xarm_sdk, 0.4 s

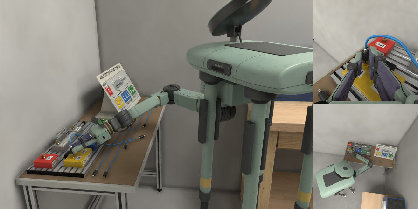R 410 595 890, -10 94 -33, 99 11 -1, 13. Base. Camera -723 735 1462, 86 -40 -33, -43 -90 -2
arm.set_servo_cartesian([409.7, 595.0, 890.0, -178.8, -70.5, 95.0])
arm.set_gripper_position(89)
base.move(0.0, 0.0, 0.0)

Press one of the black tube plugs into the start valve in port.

arm.set_servo_cartesian([409.5, 596.0, 882.8, -178.5, -69.9, 94.7])
arm.set_gripper_position(0)
